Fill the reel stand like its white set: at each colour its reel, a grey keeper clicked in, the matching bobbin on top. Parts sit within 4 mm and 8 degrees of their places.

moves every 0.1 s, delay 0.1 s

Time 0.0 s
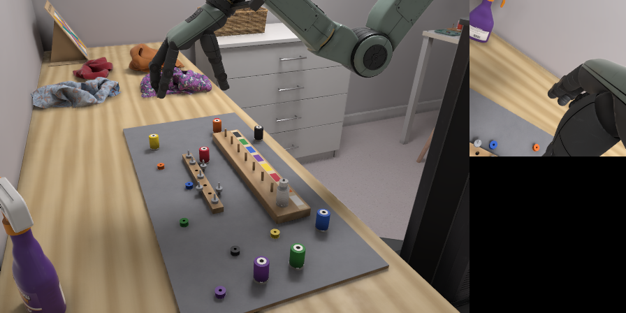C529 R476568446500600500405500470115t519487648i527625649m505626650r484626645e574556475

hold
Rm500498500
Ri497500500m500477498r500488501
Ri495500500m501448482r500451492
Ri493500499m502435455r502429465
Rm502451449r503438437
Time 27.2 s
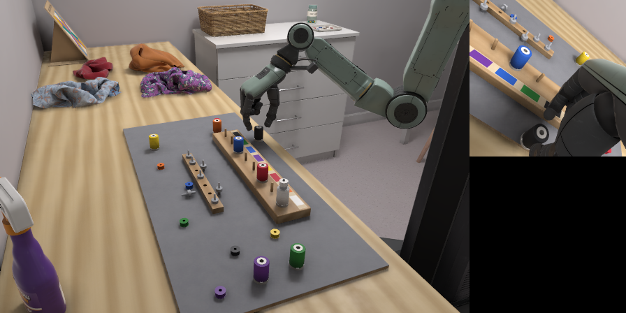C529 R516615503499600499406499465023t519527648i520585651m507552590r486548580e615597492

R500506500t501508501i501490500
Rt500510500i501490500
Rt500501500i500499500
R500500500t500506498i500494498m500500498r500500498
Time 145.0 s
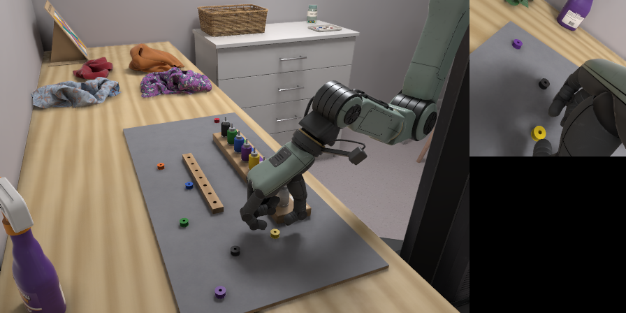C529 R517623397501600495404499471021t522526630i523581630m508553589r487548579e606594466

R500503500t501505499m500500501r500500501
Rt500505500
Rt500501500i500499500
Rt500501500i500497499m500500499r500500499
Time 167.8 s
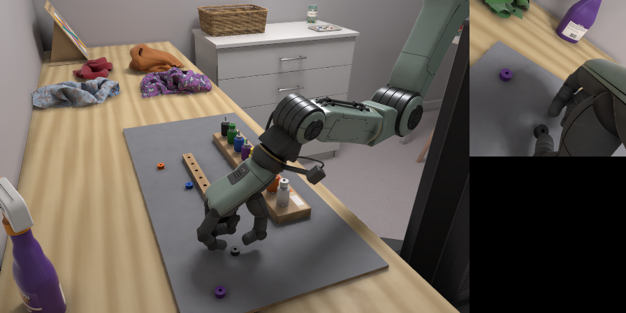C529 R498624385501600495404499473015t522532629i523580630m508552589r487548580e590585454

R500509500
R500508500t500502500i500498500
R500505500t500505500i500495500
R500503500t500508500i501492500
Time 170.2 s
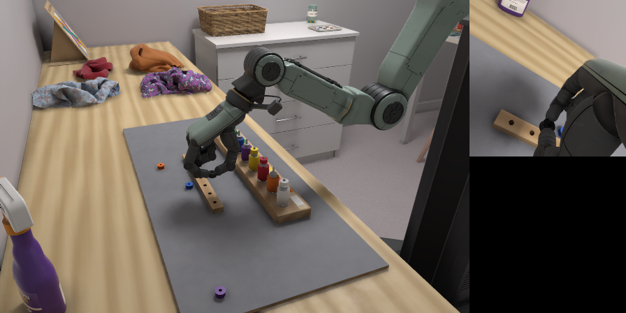C529 R485613433501600494404499472003t522540628i524572631m508554576r487551568e589589473

R498490551
R500489551
R502489551
R505489551
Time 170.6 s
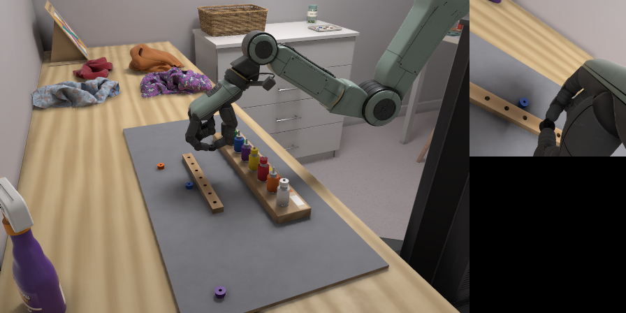C529 R485608459500600494404499472003t522540628i524572631m508554576r487551568e589590483

R507489551
R508490551
R508492550
R509495549
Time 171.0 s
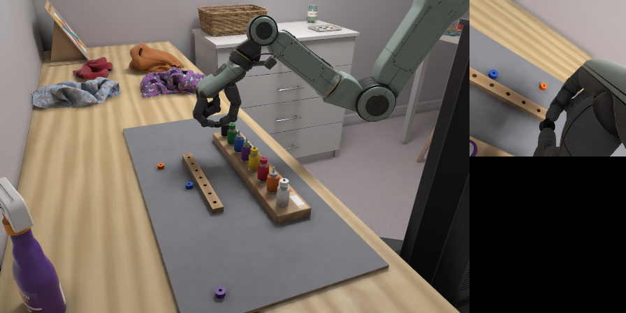C529 R488604479500600494404499473003t522540628i524572631m508554576r487551568e589590489

R509500545
R506507531
R503511515
R501508504
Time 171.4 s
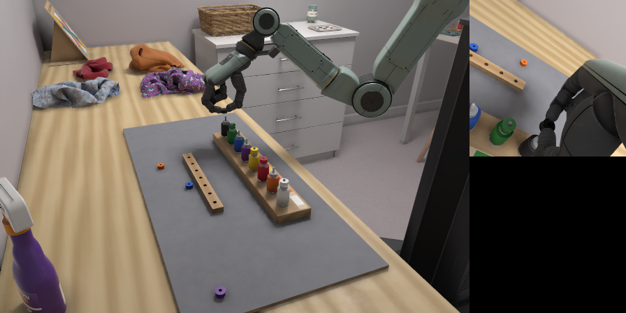C529 R491604497500600494404499473003t522540628i524572631m508554576r487551568e591590496

R500503501
hold
hold
hold
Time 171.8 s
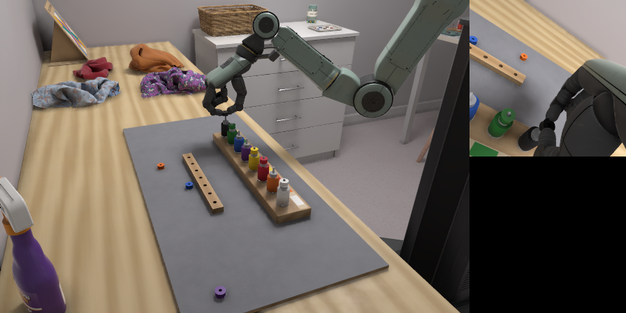C529 R492606498501600495404499473003t522540628i524572631m508554576r487551568e592591496

R501501499
R501502500
R501504500
R501504500
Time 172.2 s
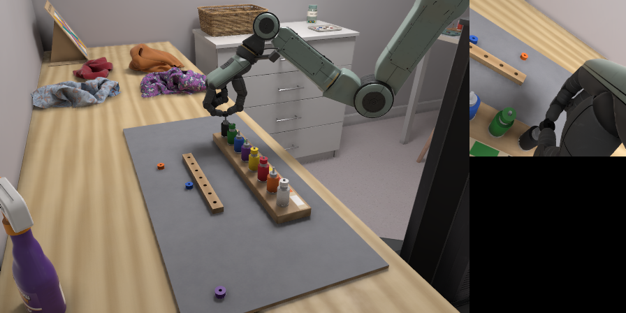C529 R492607498501600495404499473003t522540628i524572631m508554576r487551568e592591496

R500505500
R500505500
R500504500
R500504500t501504499i501495498r500501500
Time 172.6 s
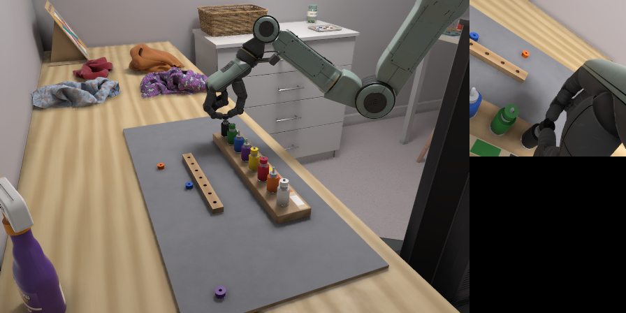C529 R492609498501600495404499473003t522540628i524572631m508554576r487551568e593591496

R500505500t500501499i500498499
R501505500t500499500i500501500r500499500
Rr500499500
Rt500499500i500501500
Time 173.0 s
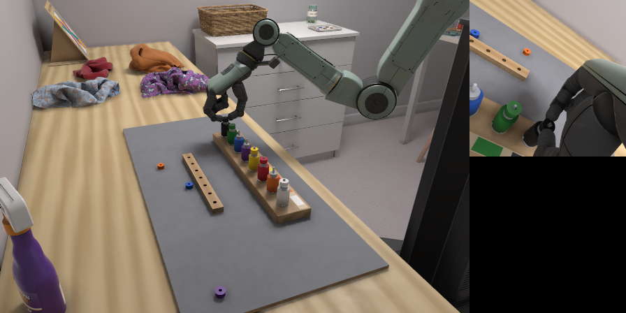C529 R492610498501600495404499473005t522539629i524573631m508554576r487550568e594592495

Ri500501500
Rt500497500i500503500
Rt500494500i499506499m500499504r500499503
Rt500495500i499505500m500499508r500499506
Rt500498500m500498509r500497508
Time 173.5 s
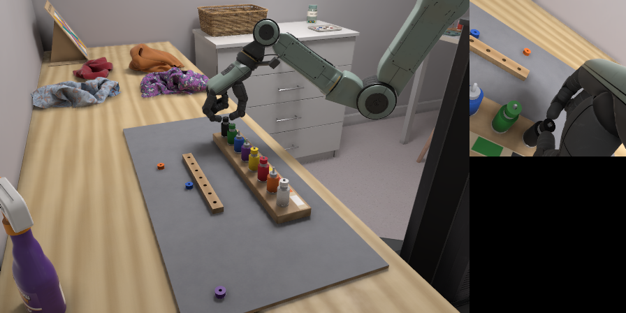C529 R492610498501600495404499473011t522535628i523577630m508553578r487550569e594592495

R499496500t501499500i500502500m500500507r500499507
R499488500t501499500i500502500m500500506r500500506
R493484493500502500500t500498500
R481484483500506500500
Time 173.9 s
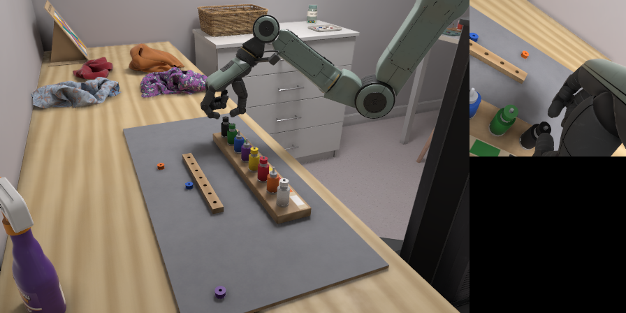C529 R491606497501600495403499474014t523533628i523580631m508552588r487548578e592591495

R470492474500508500500r500500501
R464506469500509500500
R463516467500509500500
R463520467500509501500
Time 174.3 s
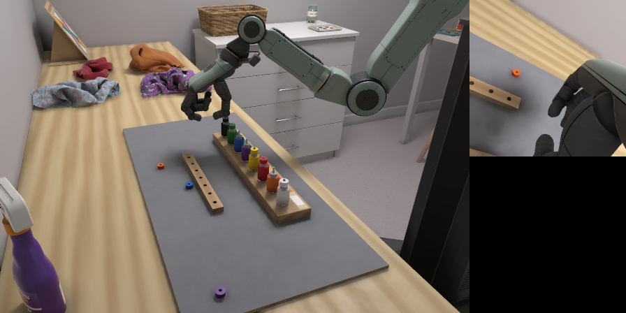C529 R476607485501600495401500487015t522532629i523581631m508552589r487549579e582587490

R464521468500510501500
R464522468500510501500
R464522468500509501500
R465522469500509501500
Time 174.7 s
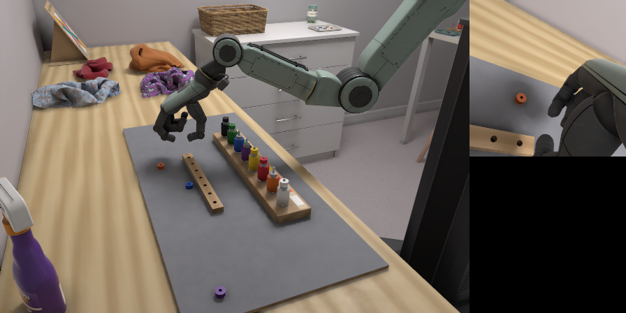C529 R462616473501600494400501499015t522532629i523581631m508552589r487549579e576583485

R472519475500507502500
R482515484
R490509492
hold
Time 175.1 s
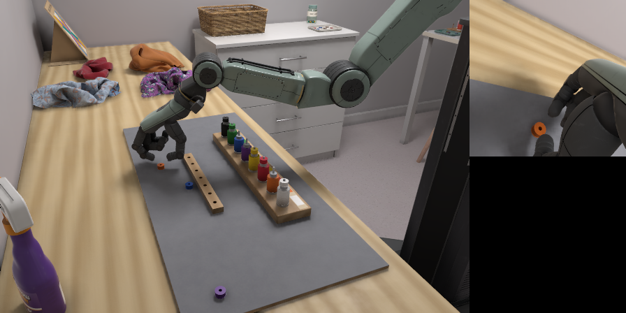C529 R451623463499600495400500507015t522532629i523581631m508552589r487549579e566576479

R500501500
hold
R500500500
R500502500
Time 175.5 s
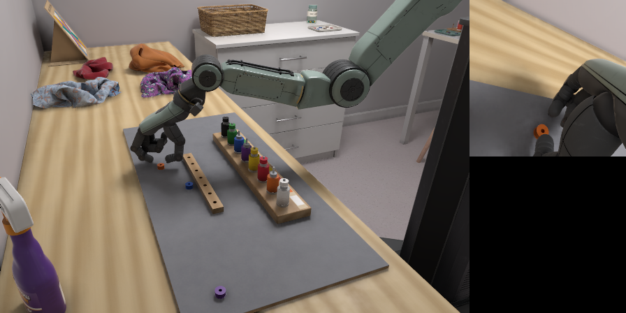C529 R451624463499600494400499507015t522532629i523581631m508552589r487549579e567576479

R500506500
R500509500
R500509500
R500507500t500503500i500496500
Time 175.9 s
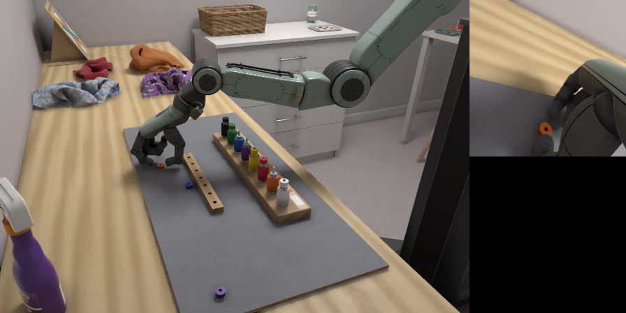C529 R450626463499600494400499507015t522532629i523581631m508552589r487549579e567577479

Rt500507500i501493500
R501502500t500510500i501490500
Rt500510500i501495500
Ri500495500
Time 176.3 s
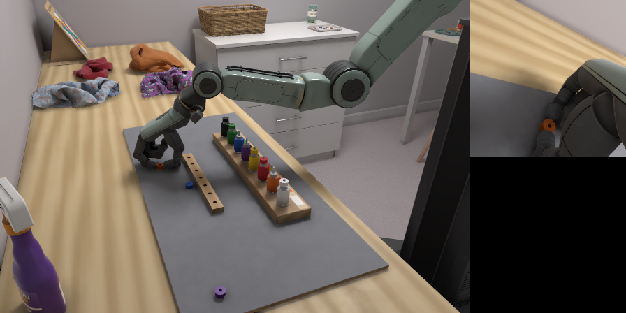C529 R451628463499600494400499507003t522540629i524573631m508552589r487549579e567577479

Rt500495499i500499499
Rt501495498i501496497m500500498r500500498
Rt501499497i501494496m500500496r500500496
hold
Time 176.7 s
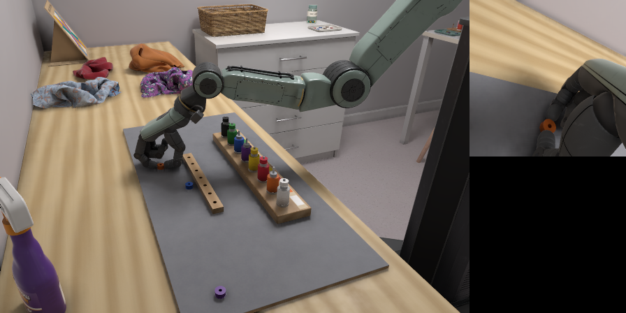C529 R451628463499600494400499507006t522537628i525570629m508552587r487549577e567577479

R501496500t500504499i500496499m500500496r500500496
R503490499t500504499i501495499m500500496r500500497
R512484493500499500500m500500496r500500497
R527480486501496500500t500504499i501494498m500500496r500501497
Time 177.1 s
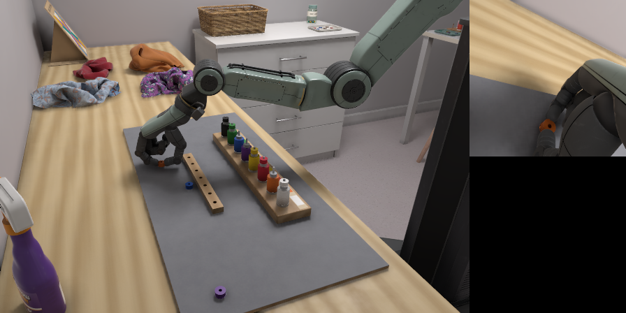C529 R452625462498600494400499507004t522538628i524570630m508552583r487549574e568577479

R538479481501494500500t500505499m500500496r500501497
R543480478500494499500
R544481477500493499500m500501497r500501497
R544482477500493499500
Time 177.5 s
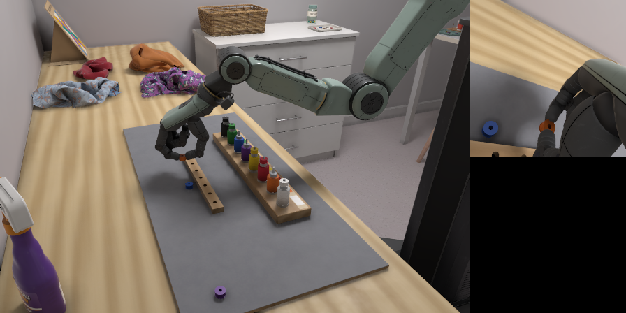C529 R471615453498600495400498497004t522538628i524570630m508552578r487550570e582586477

R545482477499493499500
R545482477499493499500m500501498r500502499
R545482477500493498500
R544482477500493498500
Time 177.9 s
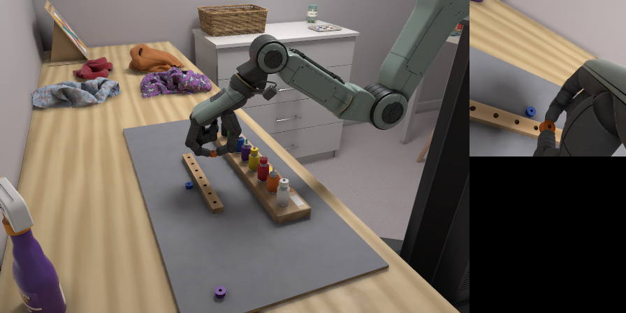C529 R490607443499600495401498487005t522538628i524570630m508554576r487552568e593591476

R544483477500493499500
R545483477500493499500
R544489477500493499500
R542500478500493499500
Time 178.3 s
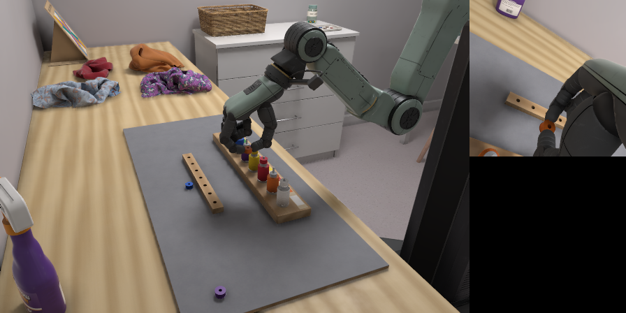C529 R510601433499600495403498478005t522538628i524570630m508554575r487552568e603594475

R532509483500494498500
R517514491
R506513497
R501507499
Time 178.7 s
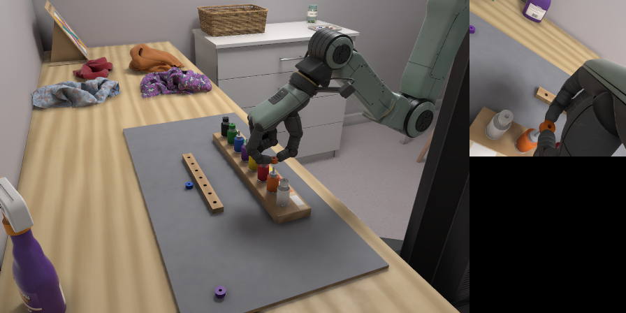C529 R519605428501600495404499473005t522538628i524570630m508554575r487552568e609596476

hold
hold
hold
R499501501
R499502501
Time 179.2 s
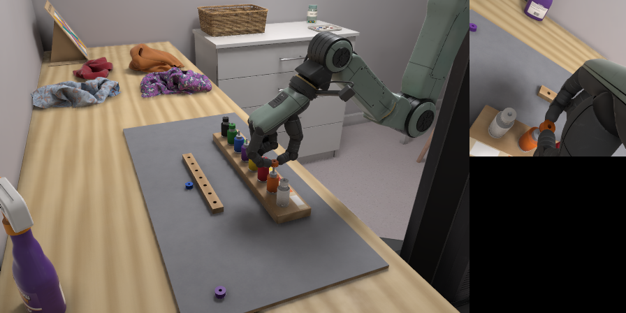C529 R519606428501600495404500473005t522538628i524570630m508554575r487552568e610596476

R500504500
R500504500
R500504500
R500504500
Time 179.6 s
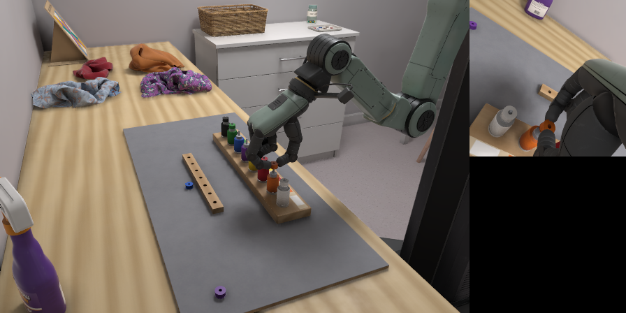C529 R519607428501600495404500473005t522538628i524570630m508554575r487552568e611596477

R500505500
R500505500
R500504500t501502499i501497498
R500504500t501500500i500499500
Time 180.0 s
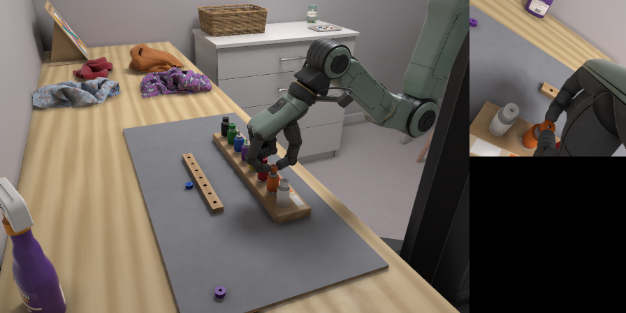C529 R519609428501600495404500472005t522538628i524570630m508554575r487552568e611596477

R500504500t500499500i500501500
hold
Rt500499500i500501500
Rt500498500i500501500
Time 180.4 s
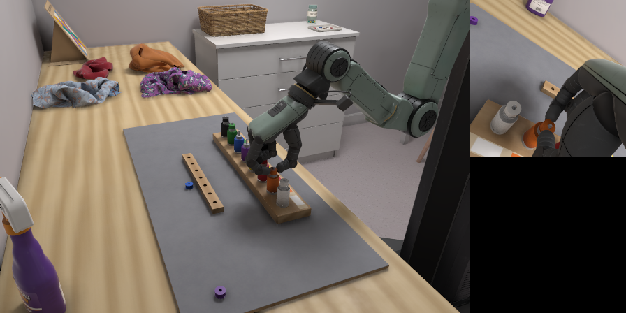C529 R519611428501600495404500473006t522537628i524571631m508554575r487552568e612597477

Rt500495501i500504500
Rt499495500i499504500
Rt500498500i499505500m500499504r500498503
R500495500t500499500i499505500m500498508r500497507
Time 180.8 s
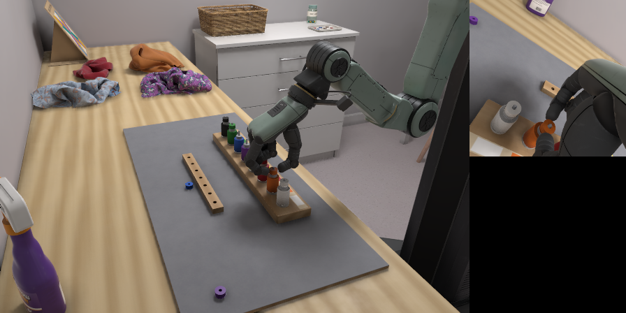C529 R519611428501600495404500473013t522532629i524575631m508554575r487552568e612597477

R500487499t500499500i499505500m500499510r500497508
R496481489t500499500m500499509r500498508
R489481472t500501500i500502500m500500506
R483490459500500500500t500501500m500500504r500500503
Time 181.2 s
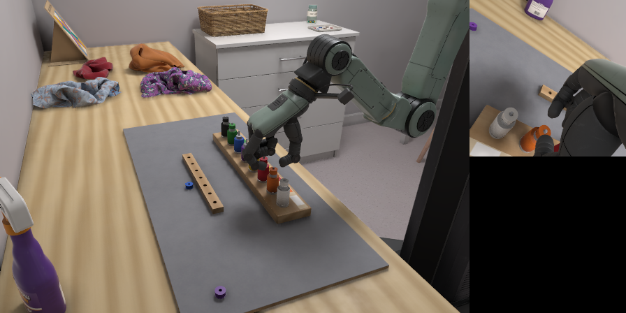C529 R518606426501600495404499473016t522531628i523580631m508552585r487549576e609596475

R481504452r500500502
R480514450
R480517450
R481517450
